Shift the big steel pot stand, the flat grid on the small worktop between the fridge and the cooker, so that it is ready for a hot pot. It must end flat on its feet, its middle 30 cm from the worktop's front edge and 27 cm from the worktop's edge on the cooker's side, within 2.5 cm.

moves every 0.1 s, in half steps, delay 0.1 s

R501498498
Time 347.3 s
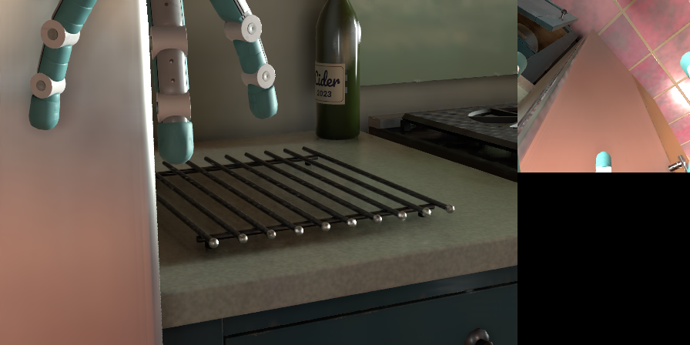C513 R488519378500600500424500435142t500418647i571541647m429541647e546457408

R501500498
R504502499
R515504500
R528506504502498499500
R548512513502496499500
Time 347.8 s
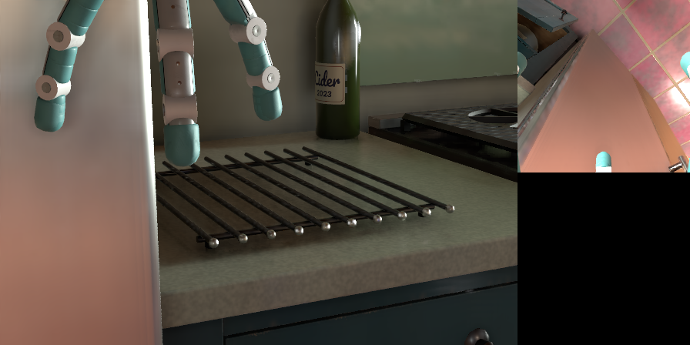C513 R490520379500600500424500435142t500418647i571541647m429541647e546457408

R567516523501496498500
R587520534501494498500
R599524542503492497500
R603528556503492497500
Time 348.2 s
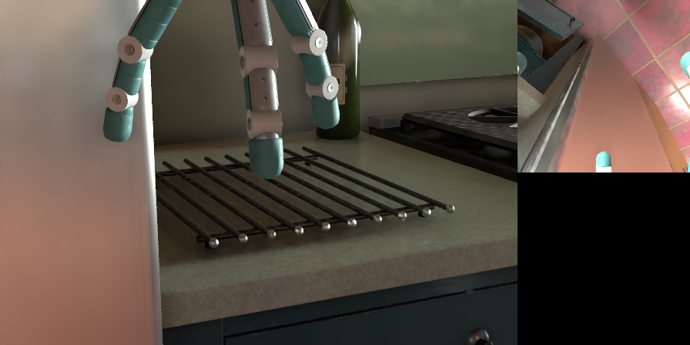C513 R499522382500600501426501433142t500418647i571541647m429541647e555458414

R600528565503492495500
R589530579501494496500e600536544
R577532586503492495500e589544535
R557536598503492497500e579544529
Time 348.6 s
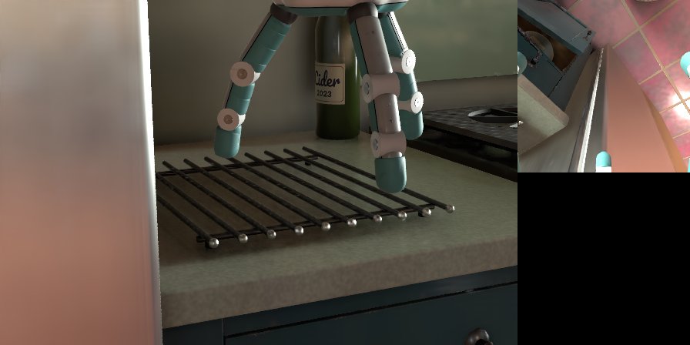C513 R519528396502600503430504429142t500418647i571541647m429541647e573461422

R537536608503492497500e557540525
R515536616503492497500e538534523
R497536620505492496500e515536516
R480538618505492496500e494530514
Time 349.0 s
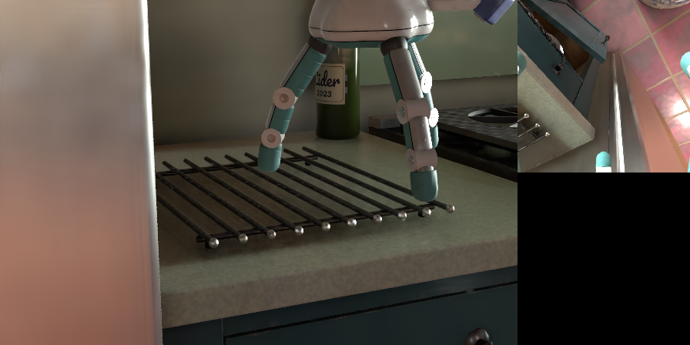C513 R525535415504600504434505425142t500418647i571541647m429541647e585468427

R467538618505492496500e476532511
R458536614506492498500e462522511
R451534612506492498500e451516510
R448532609508492498500e439514505
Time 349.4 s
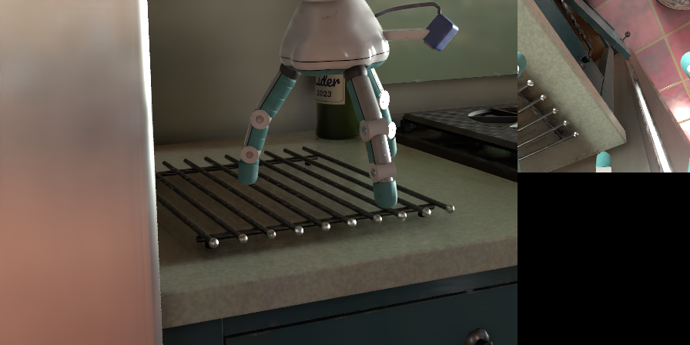C513 R521541434505600505437508423142t500418647i571541647m429541647e582474430

R446530603508492500500e431522499
R444526597508492500500e428518496
R447522590506494500500
R447520584506494498500
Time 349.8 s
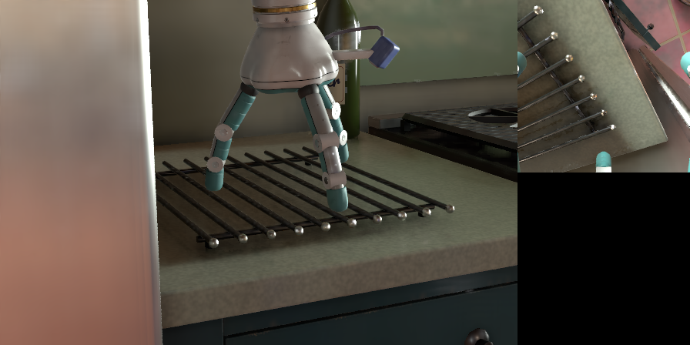C513 R511548456507599508441510420142t500418647i571541647m429541647e571477431

R451518576506494498500
R449514571506494500500
R457512560506494500500
R466510547
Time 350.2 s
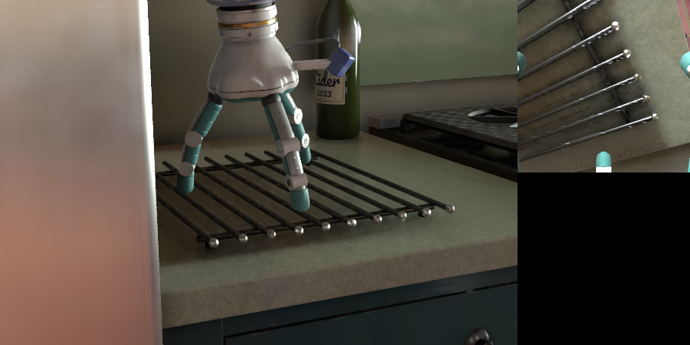C513 R504551469508599509444512418142t500418647i571541647m429541647e556476430

R475508530
R485506513504498499500
R488500503
hold
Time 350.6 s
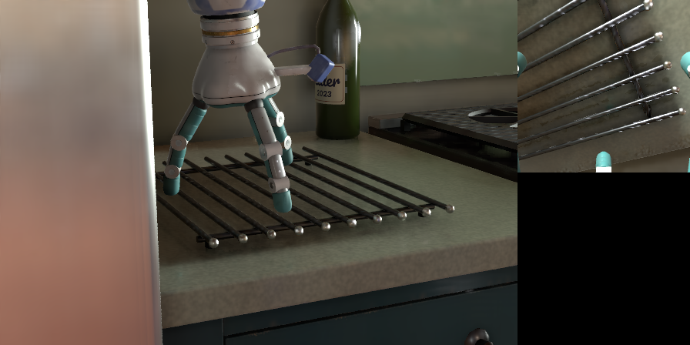C513 R500554476508599511445513417142t500418647i571541647m429541647e546474428

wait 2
R499498496
hold
R498496494
R498496494
